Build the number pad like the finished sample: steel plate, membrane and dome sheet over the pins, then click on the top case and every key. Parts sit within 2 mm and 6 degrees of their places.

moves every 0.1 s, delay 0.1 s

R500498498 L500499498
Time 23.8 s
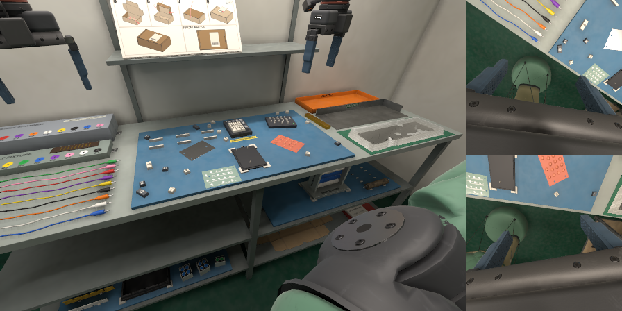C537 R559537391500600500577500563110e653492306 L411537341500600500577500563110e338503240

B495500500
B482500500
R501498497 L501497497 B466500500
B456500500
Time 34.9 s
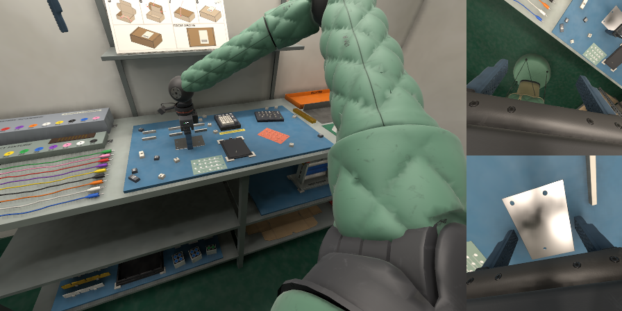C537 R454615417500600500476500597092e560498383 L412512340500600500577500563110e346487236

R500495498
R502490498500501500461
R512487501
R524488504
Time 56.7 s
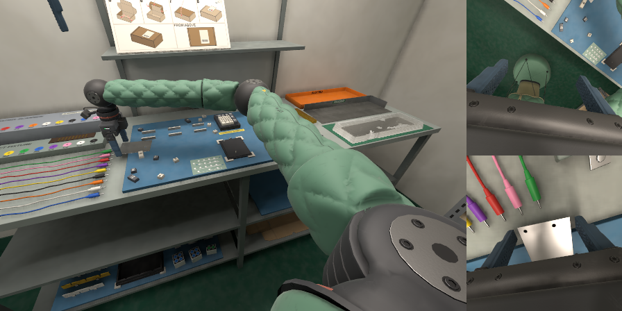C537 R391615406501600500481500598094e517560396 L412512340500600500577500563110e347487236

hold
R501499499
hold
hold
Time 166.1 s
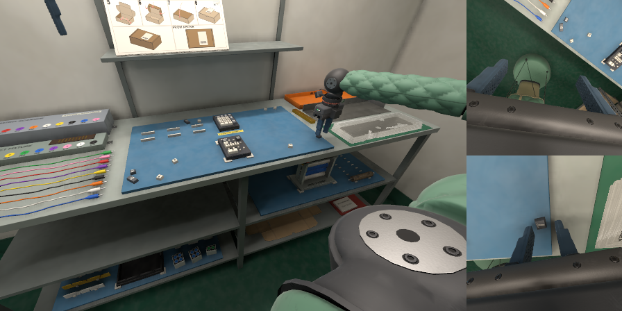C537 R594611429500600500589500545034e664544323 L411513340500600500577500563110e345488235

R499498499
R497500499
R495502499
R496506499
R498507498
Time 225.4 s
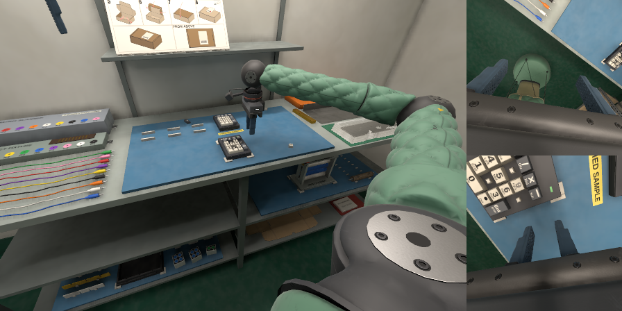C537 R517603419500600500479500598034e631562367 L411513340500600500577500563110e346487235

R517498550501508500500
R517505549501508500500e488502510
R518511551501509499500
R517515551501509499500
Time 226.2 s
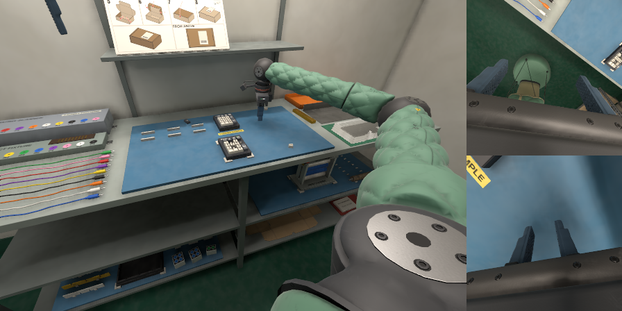C537 R532609463500600499505501600034e623565373 L411513340500600500577500563110e345487235

R517497549501508500500
R516497550501508499500e466504520
R516498549501508499500e463501522
R515499547501508499500
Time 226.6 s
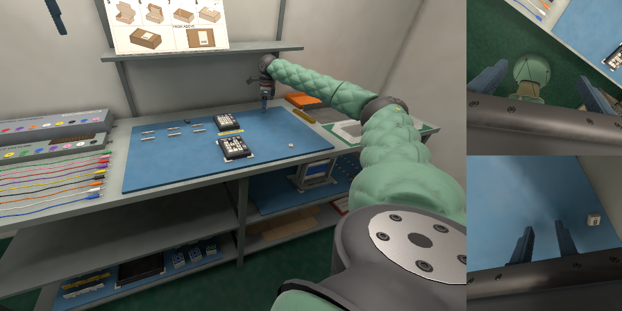C537 R539610484500600499517501599034e613568379 L411513340500600500577500563110e345488235

R514501540501507500500
R510501531501506500500
R507502520
R503500510502502499500
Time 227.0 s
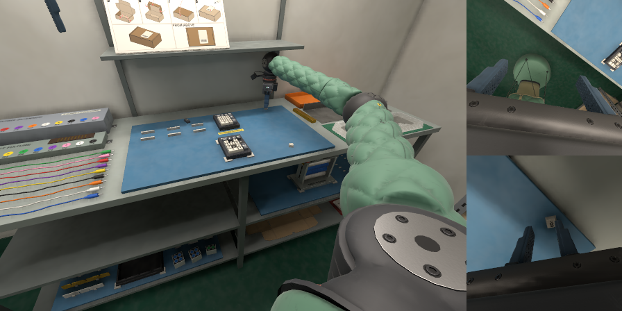C537 R545610499499600499526501597034e602566385 L411512339500600500577500563110e346487234

hold
R500497499
R500497499500500500500
hold
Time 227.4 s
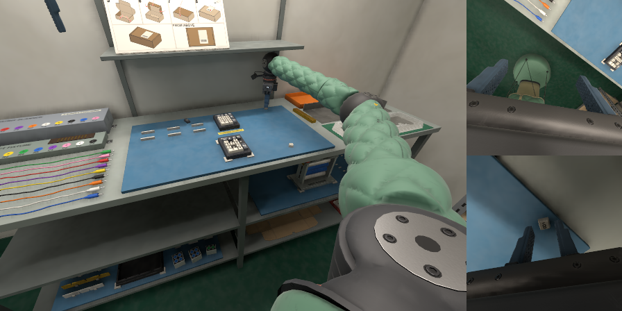C537 R545610501500600500527500596034e600566386 L411512339500600500577500563110e346487234

hold
R499505499
R499511499
R499510499
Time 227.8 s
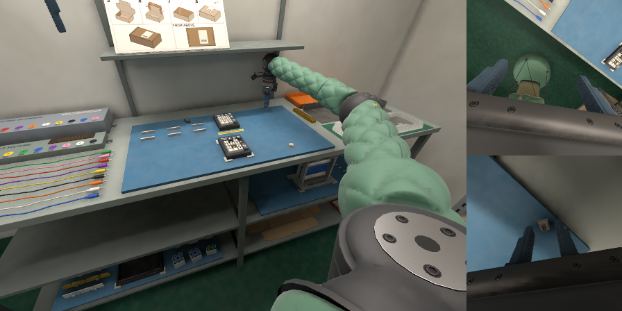C537 R545612501500600500527500596034e599567386 L411512339500600500577500563110e346487234

R500504499500501500478
hold
hold
R500497498
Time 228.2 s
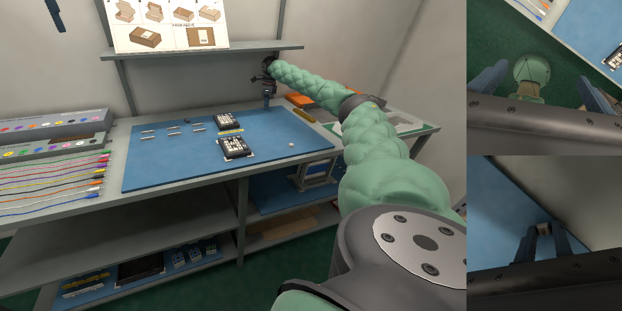C537 R545615501500600500528500596017e599568386 L411512339500600500577500563110e346487234

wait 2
R500497499500500500495
R500492498
R499486496500498500500
R493485486501491500500
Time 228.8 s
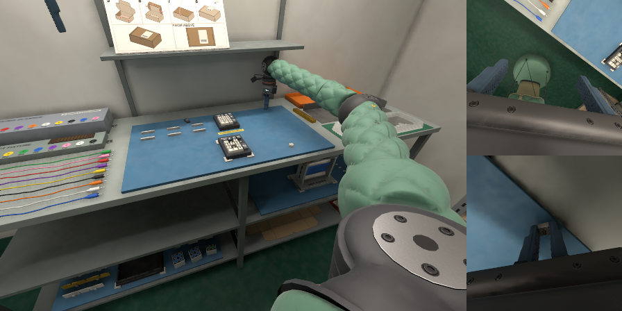C537 R545614501500600500528500596017e599568386 L411512339500600500577500563110e346487234

R487488473500483500500
R481491459500475500500
R476493451499469501500e520500489
R473495446500465501500e520499489
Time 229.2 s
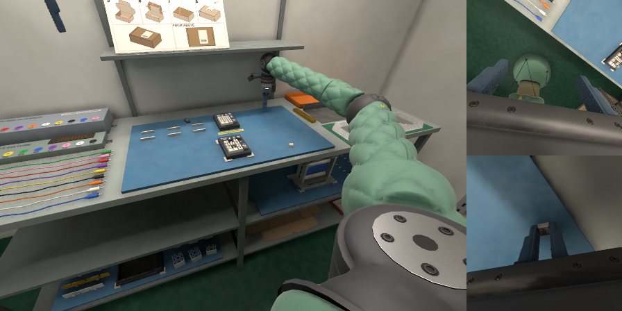C537 R542610494501600500512500599017e606567383 L411512339500600500577500563110e346487234

R473497446499465500500e516498491
R472498445499464500500
R472498446499465500500
R473497446499465500500
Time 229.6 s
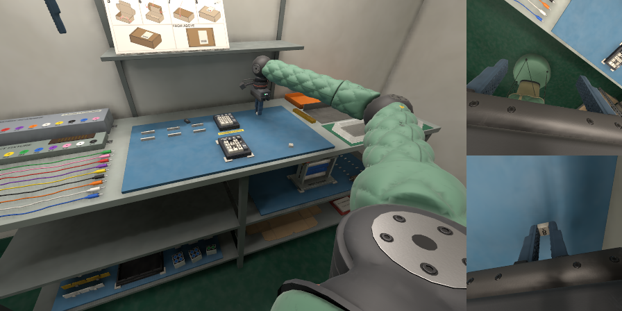C537 R530609471500600501459500591017e615565378 L411512339500600500577500563110e345487235

R473496445499464500500
R473486445499465501500
R472477445500464501500
R472480446500465500500e497496502
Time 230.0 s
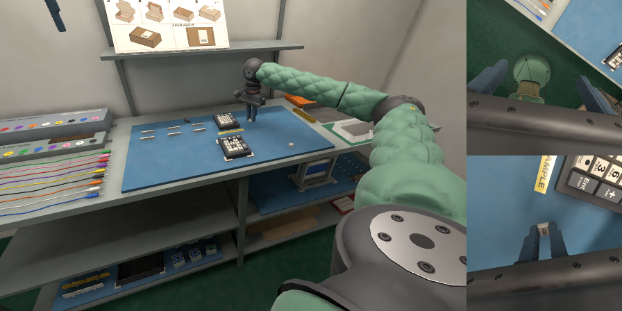C537 R519607449500600500421500561017e620565375 L411512340500600500577500563110e346487235

R472491445499464500500
R473499446499465500500
R473502446499465500500
R475501451500468500500
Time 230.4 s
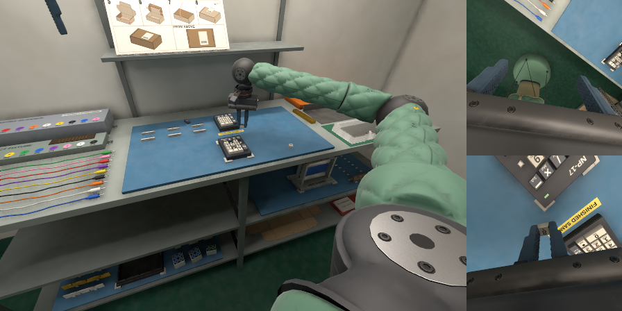C537 R508604428500600500401500515017e621565374 L411513340500600500577500563110e346487235

R478501456500472500500
R483501466499478500500
R488501475499484500500
R494500487
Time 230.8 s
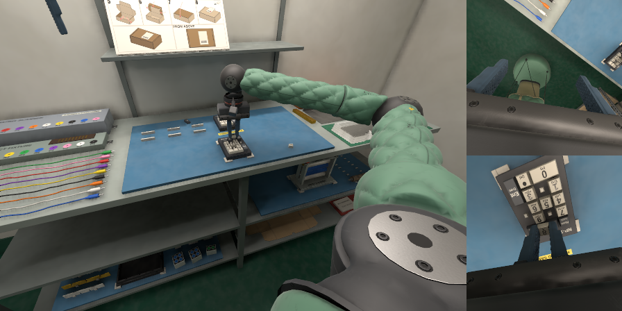C537 R499605411500600501403500475017e619566376 L411513340500600500577500563110e346487235

hold
R500498499500500500500
hold
hold
R500501499
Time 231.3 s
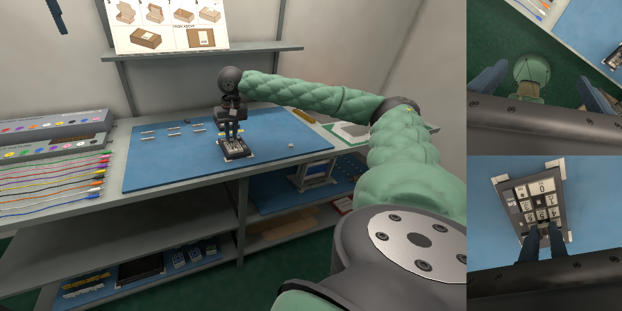C537 R497605408500600500405500469017e618566376 L411513340500600500577500563110e346487235

R500504499
R500505499
R500503499
hold
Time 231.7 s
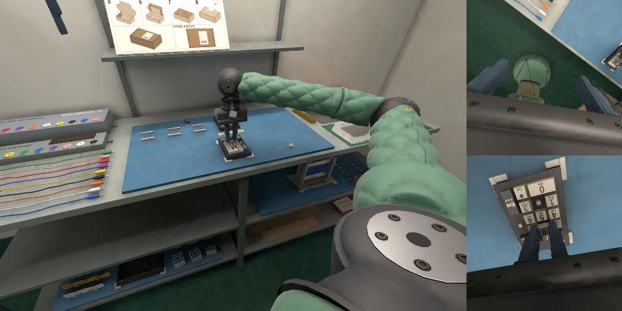C537 R497607408500600500405500469017e619567376 L411513340500600500577500563110e346487235

R500499499500500500510
R500499499500500500504
hold
hold
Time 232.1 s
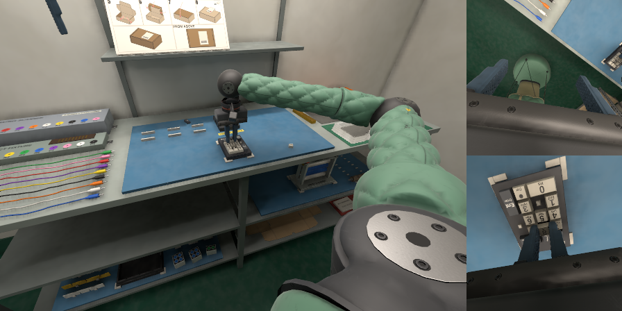C537 R497608408500600500405500469021e619567376 L411513340500600500577500563110e346487235

hold
hold
R499497499
R499494499
R500491499
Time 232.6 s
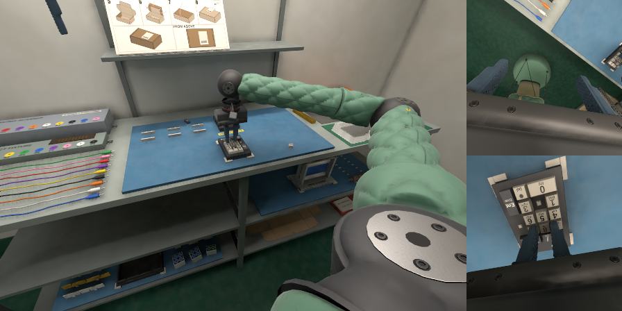C537 R498608408500600500405500469021e619567376 L411513340500600500577500563110e346487235

R500492498
hold
hold
R500498499500500500479
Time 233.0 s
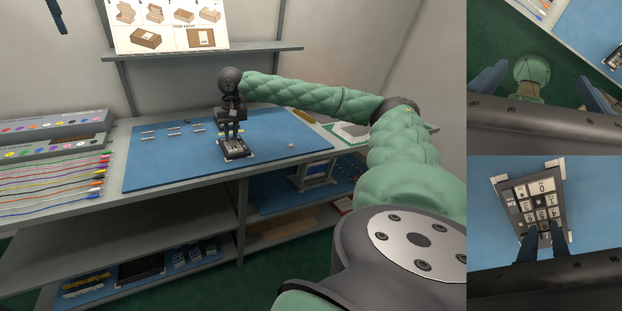C537 R497606408500600500405500469021e618566376 L411513340500600500577500563110e346487235

hold
hold
hold
R500499499
R500504499e497499502
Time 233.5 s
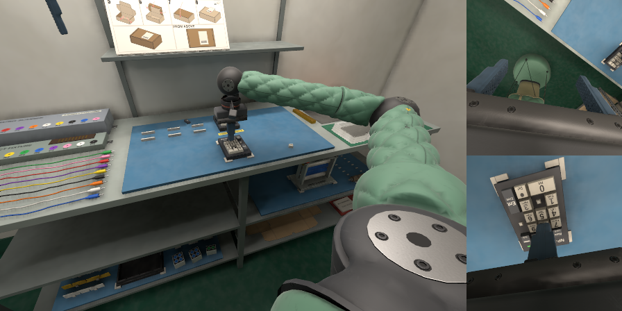C537 R497606408500600500405500469000e618566376 L411513340500600500577500563110e346487235

R500510499
R500513499
R500514498
R500516498500500500500
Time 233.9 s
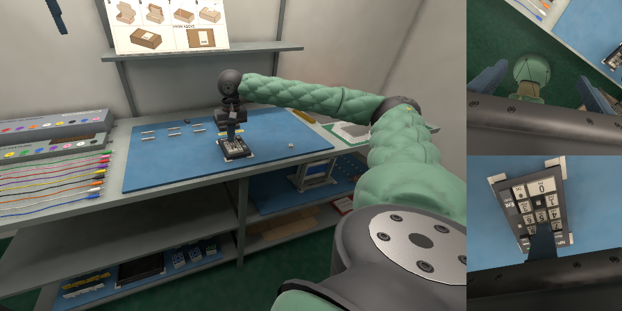C537 R497608408500600500405500469000e619566376 L411513340500600500577500563110e346487236

hold
hold
hold
R500500498
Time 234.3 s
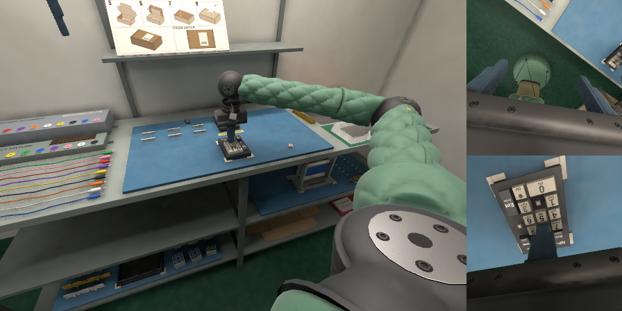C537 R497608409500600501405500469000e619566377 L411513341500600500577500563110e346488237

R502487498499501499534
R510484499500510500500
R521485498501521500500
R534490498501532500500
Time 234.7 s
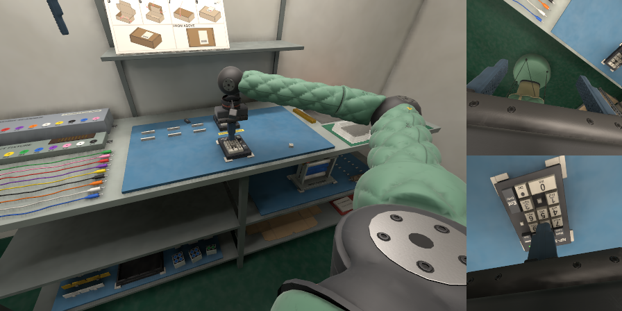C537 R499605408500600500404500474000e620565375 L411513340500600500577500563110e346487235

R541492499500540500500
R544495501500543500500
R543497502500543500500
R544499501500544500500
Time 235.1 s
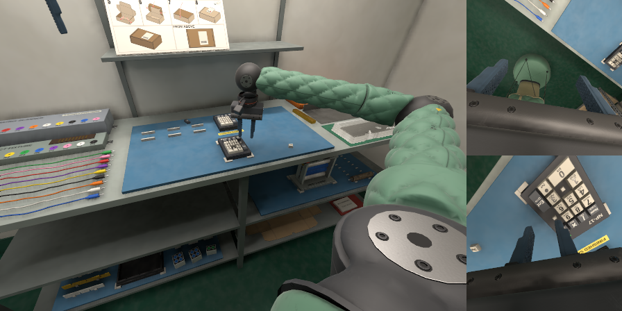C537 R514603408500600500403500525034e632562366 L411513340500600500577500563110e345487235

R544501501500544500500
R543504500500542500500
R543505500500543500500
R544507501500543500500e524492472
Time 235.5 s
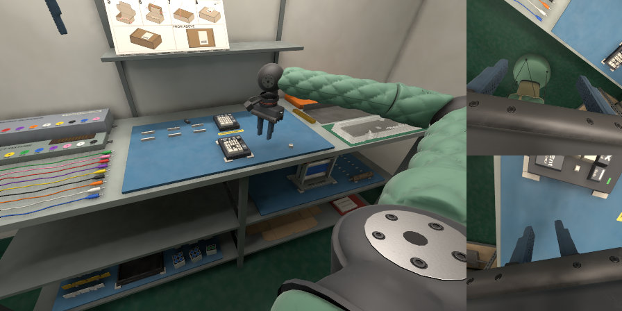C537 R532604409500600500435500576034e645557353 L411513340500600500577500563110e345487235

R544509501500543500500
R541509501500540500500
R536509500500536499500
R528508500500528500500
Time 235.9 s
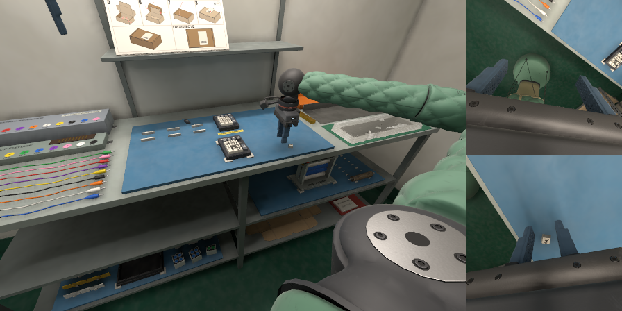C537 R549608410500600500489500599034e655553340 L411513340500600500577500563110e345487236

R519507500500519500500
R510504499500510500500
R503501499
hold
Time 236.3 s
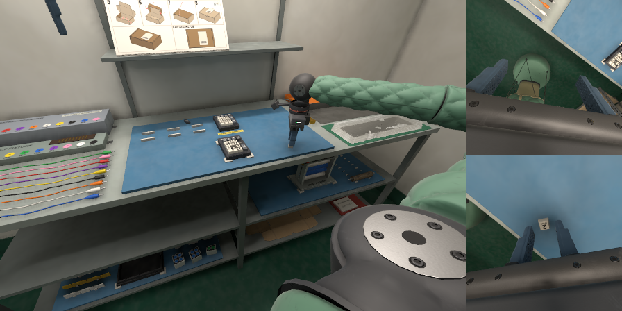C537 R558611411500600500519500598034e658550334 L411513340500600500577500563110e345488236

hold
R499505499500499500500
R499510498500498500500
R499509499
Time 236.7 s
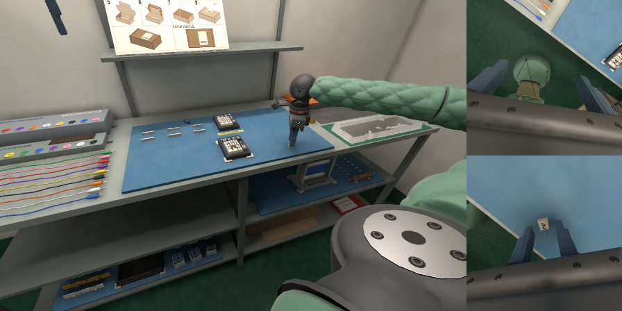C537 R558612411500600500519500598034e658550334 L411513340500600500577500563110e345487236

R500503499501499500478
R500500499
hold
hold
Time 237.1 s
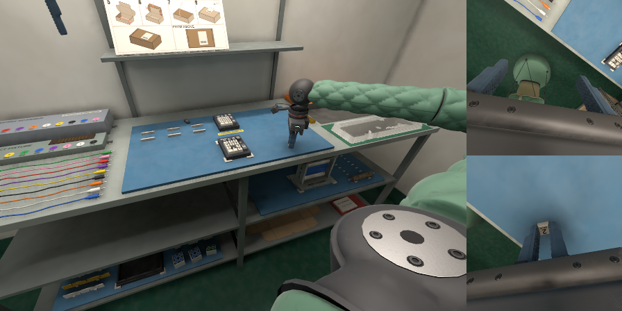C537 R558615411500600500517500599017e658550334 L411513340500600500577500563110e345487236

R500497499
R500492499500500500495
R498487498500498500500
R488484496500488500500
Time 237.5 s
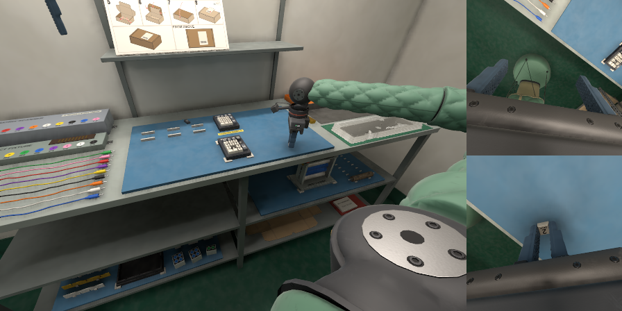C537 R558613411500600500517500599017e658550334 L411513340500600500577500563110e345487236

R476484494500476500500
R463485491500463500500
R455485490500454500500
R451486489500450500500
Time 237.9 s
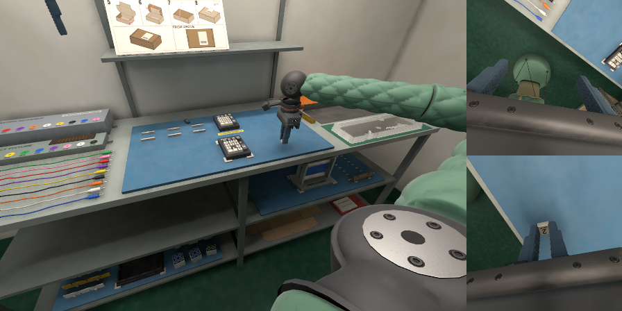C537 R547608408500600500478500598017e655552340 L411513340500600500577500563110e345488236

R451487489500450500500
R451490488500450500500
R450493488500449500500
R450497489500449500500
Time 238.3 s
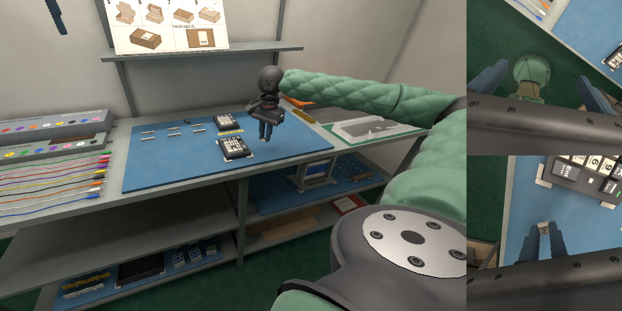C537 R527604404500600500420500559017e644557354 L411513340500600500577500563110e345487235

R452499489500450500500e463513536
R454501489500453501500e462510533
R461501491500460501500e466508527
R470502492500469500500
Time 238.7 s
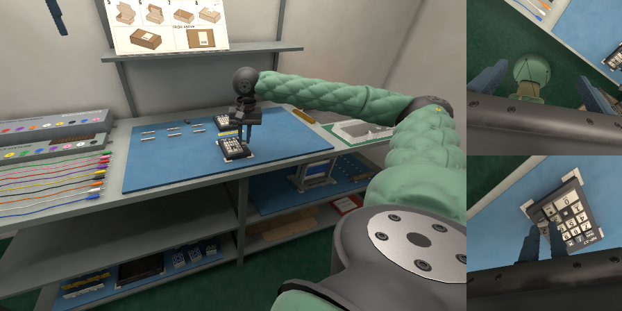C537 R508604400500600500400500495017e631562367 L411513340500600500577500563110e345487235

R480501494500478500500
R489500496500488501500
hold
hold
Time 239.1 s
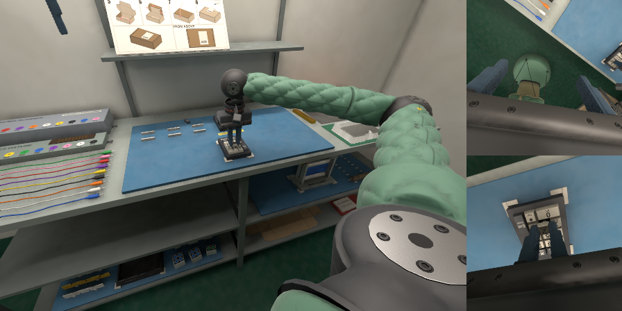C537 R500605399500600500405500469017e623564373 L411513340500600500577500563110e346487235

hold
R499502499
R499505499
R500505499
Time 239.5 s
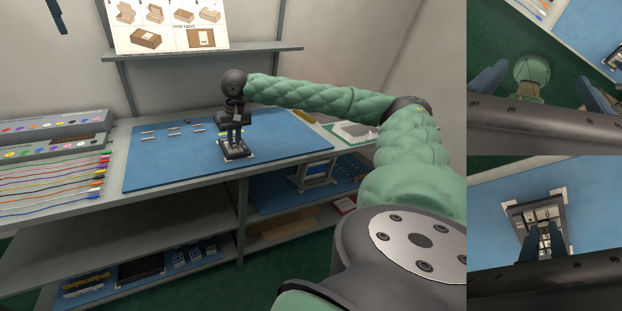C537 R500606399500600500405500469017e623565373 L411513340500600500577500563110e346487235

R500503499501500500500
R500501499
R500499499500500500510
R500498499500500500504
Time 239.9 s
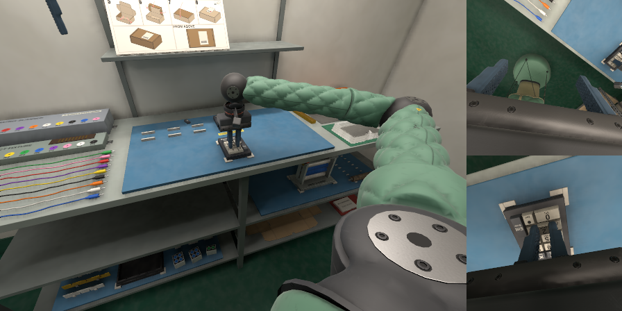C537 R500608399500600500405500469017e623565373 L411513340500600500577500563110e346487235

hold
hold
hold
R500494499
R500491499500500500479
